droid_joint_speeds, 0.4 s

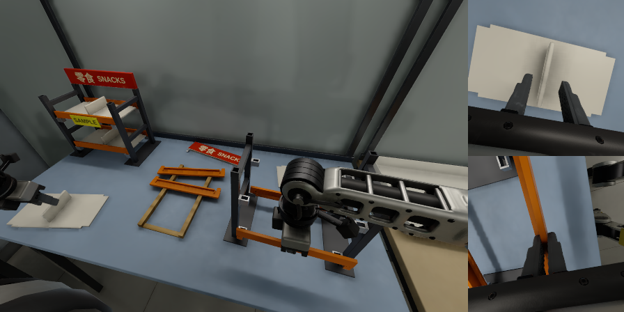R joints 78 12 -95 102 -105 91 173, 359 -1 114, 2 -11 -99, -99 -14 -1, 7. L joints 53 106 -105 74 -41 28 -38, 207 714 68, 35 15 -93, 39 -92 0, 40. Torso joints 443. Base. Head 24 39. Camera 118 35 546, 70 32 -63, 41 -91 0

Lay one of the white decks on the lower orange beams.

[-0.02, -0.06, -0.01, -0.26, -0.02, -0.06, -0.19, 1.00, 0.10, -0.18, -0.20, -0.19, 0.20, -0.05, -0.16, 0.64, 0.000, 0.000, 0.000, 0.000, 0.00, 0.00]
